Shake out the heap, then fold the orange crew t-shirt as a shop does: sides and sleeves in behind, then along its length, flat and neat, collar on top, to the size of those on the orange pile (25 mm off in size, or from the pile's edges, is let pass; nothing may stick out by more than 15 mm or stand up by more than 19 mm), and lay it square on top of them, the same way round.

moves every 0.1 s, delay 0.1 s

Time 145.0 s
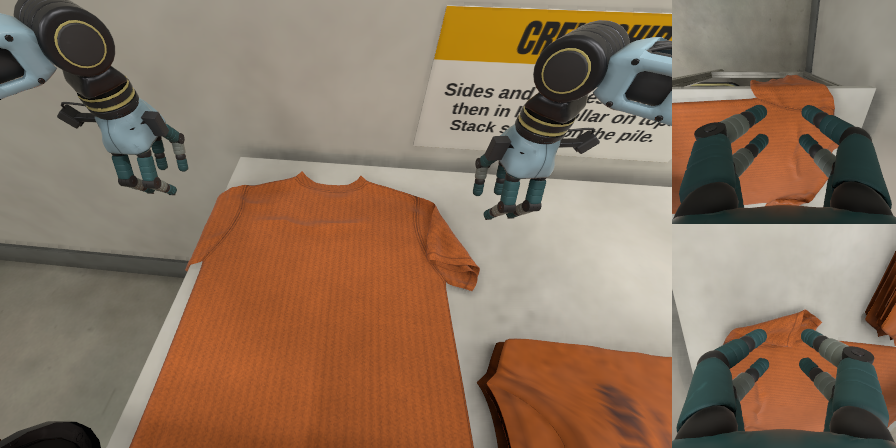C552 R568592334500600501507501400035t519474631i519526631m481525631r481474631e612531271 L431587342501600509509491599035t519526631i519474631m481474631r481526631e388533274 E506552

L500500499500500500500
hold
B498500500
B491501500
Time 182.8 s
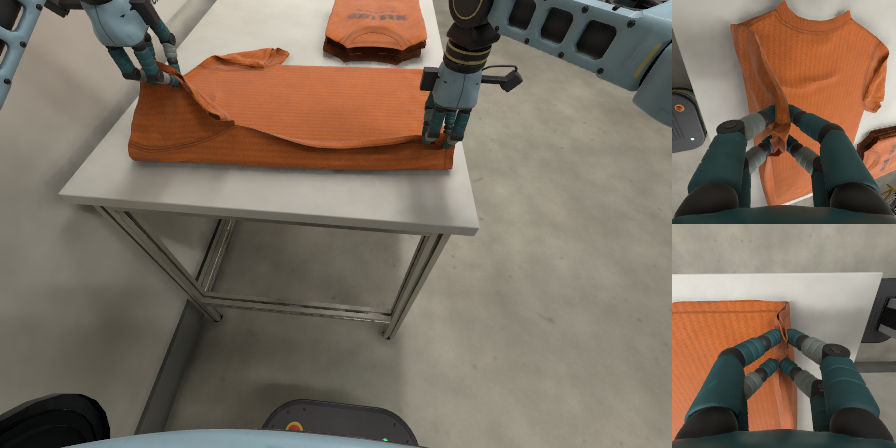C555 R548589360499600500491500400000t519492631i519508632m481502631r481486631e582533291 L431565370503595531508469595000t519505631i519491632m481489632r481503631e403552293 E506554

R500499487 L500499487 B510500500
R500500486 L500500486 B511500500
R501500484 L501499485 B512500500
R501499483 L500499483 B513501500
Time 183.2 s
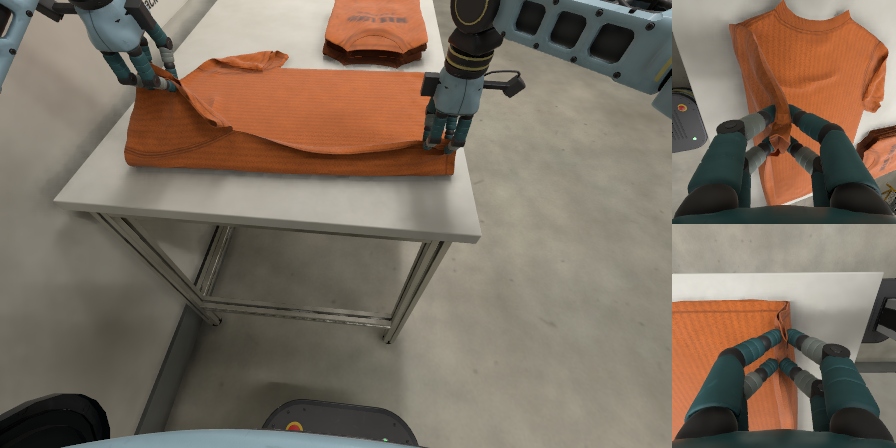C555 R548589356499600500491500400000t519492631i519508632m481502631r481486631e586532289 L431565366503595531508469595000t519504631i519490632m481488632r481503630e400553291 E506554

R500499482 L500499482 B514501500
R499499481 L499500481 B514501500
R499500480 L499499480 B515500500
R500500479e511495493 L500499479 B516500500
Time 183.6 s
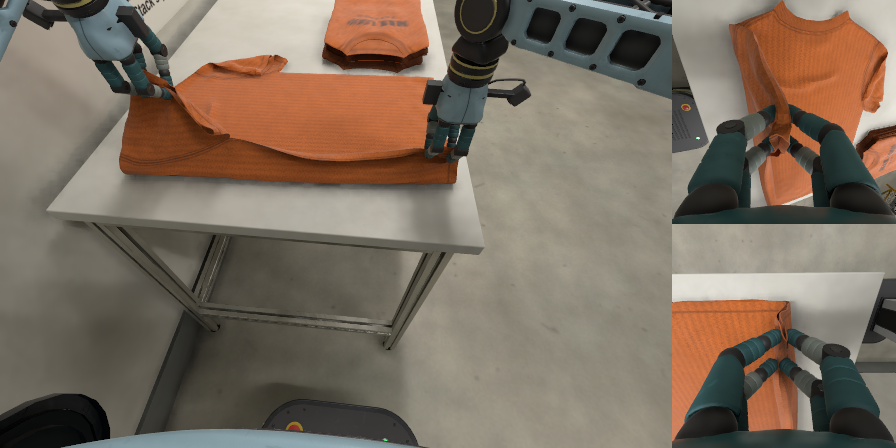C555 R547589350499600500491500400000t519492631i519508632m481501631r481486631e591531286 L431565361503595531508469595000t519504631i519490632m481488632r481503630e397554288 E506554

R500499478 L500499478 B517501500
R500499478 L500500479 B517501501
R499499477 L499500478 B517501501
R500500477 L499499477 B517500500
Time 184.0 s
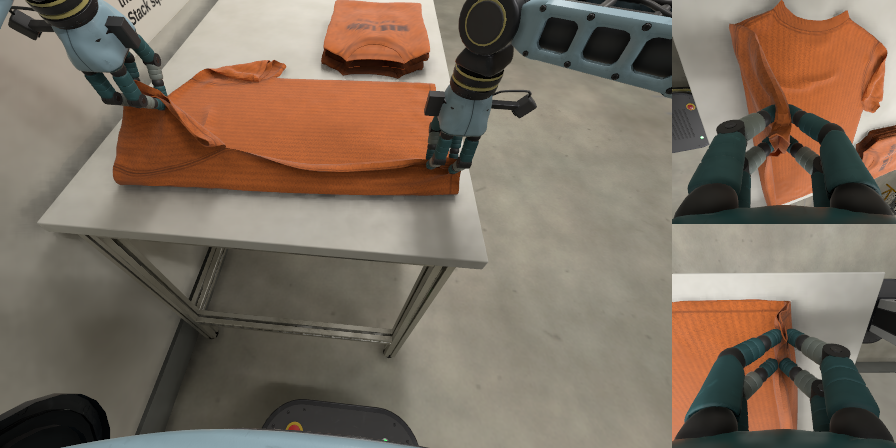C555 R547589343499600500491500400000t519492631i519508632m481501631r481486631e596529283 L430565354503595531508469595000t519504631i519490632m481488632r481503630e393555284 E506554

R500500477 L500499476 B517500500
R500500477 L500499477 B518501500
R500499477 L500499477 B518501500
R499499477e509496492 L499500478 B517501500
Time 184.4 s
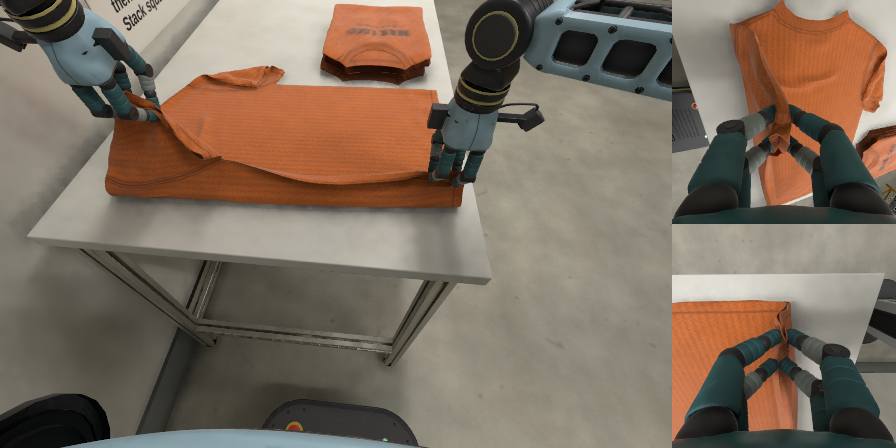C555 R547589336499600500491500400000t519492631i519508632m481501631r481486631e600528281 L430565347503595531508469595000t519504631i519490632m481488632r481503630e389555279 E506554

R499499477e508495492 L499499478 B517501500
R499499477 L499498477 B517501500
R499500478 L499499478 B516500500
R500500479 L500500479 B516500500
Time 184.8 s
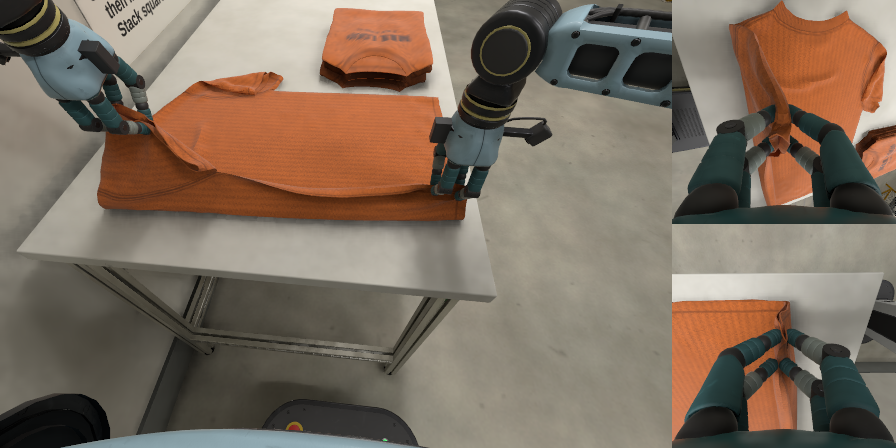C555 R546589329499600500491500400000t519492631i519508632m481501631r481486631e603527277 L430565340503595531508469595000t519504631i519490632m481488632r481503630e386555274 E506554

R500499479 L500499479 B515500500
R500500481 L500500481 B515501500
R499500482 L499499482 B514501500
R499500483 L499499483 B513501500
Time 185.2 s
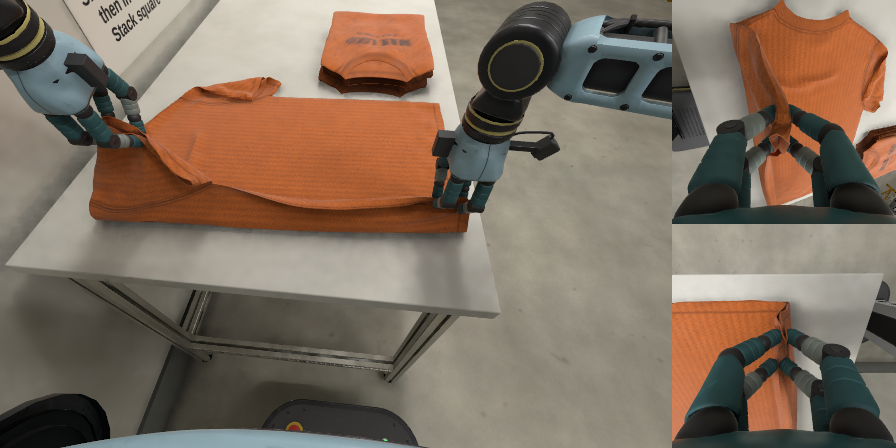C555 R546589323499600500491500400000t519492631i519508632m481501631r481486631e606527275 L429565333503595531508469595000t519504631i519490632m481488632r481503630e383554269 E506554

R500500484 L499500484 B511500500
R501499484 L500499484 B511500500
R501499486 L500499486 B510500500
R500500488 L500499488 B509501500
